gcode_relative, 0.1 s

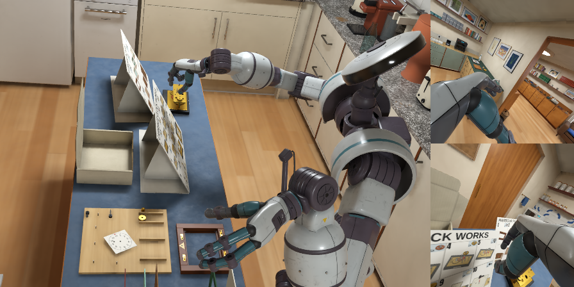R 655 -511 274, 26 -10 -96, 81 -52 27, 17, tips 22 32 153, 23 85 155, 9 54 93. L 470 636 609, 90 3 -44, -2 -99 -11, 119, tips 21 14 152, 30 -130 154, 6 -130 154. Base. Camera 520 1418 1396, -3 -81 -58, -99 -7 15

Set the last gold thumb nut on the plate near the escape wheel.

T1 G91 G1 X1.3 Y21.7 Z10.2 A-0.8 B-1.3 C1.6 S17.0
